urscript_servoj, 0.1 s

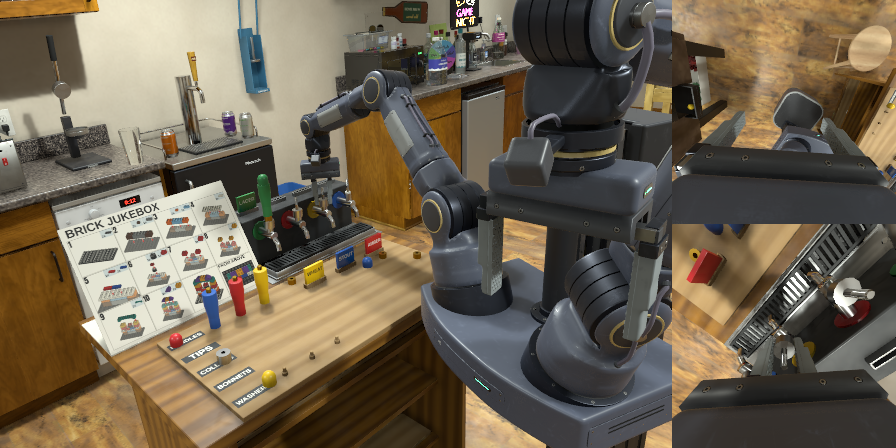R joints 85 31 13 61 -12 69 -142, 163 -741 145, 0 0 -100, 94 -34 0, 28. L joints -18 -5 -21 79 -22 104 17, 330 369 429, 0 0 -100, 42 -91 0, 110. Torso joints 514. Base. Camera 631 677 674, -31 -87 -38, -93 36 -8
servoj([1.4862, 0.5347, 0.2290, 1.0728, -0.2180, 1.2129, -2.4862]) # right
rq_move(190) # right
servoj([-0.3183, -0.0913, -0.3659, 1.3792, -0.3911, 1.8143, 0.2900]) # left
rq_move(0) # left
set_torso([0.514])
set_base([0.000, 0.000, 0.0000])

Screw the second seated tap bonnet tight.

servoj([1.4304, 0.5338, 0.1332, 1.0646, -0.1584, 1.2114, -2.0287]) # right
rq_move(208) # right
set_base([0.000, 0.000, -0.0001])
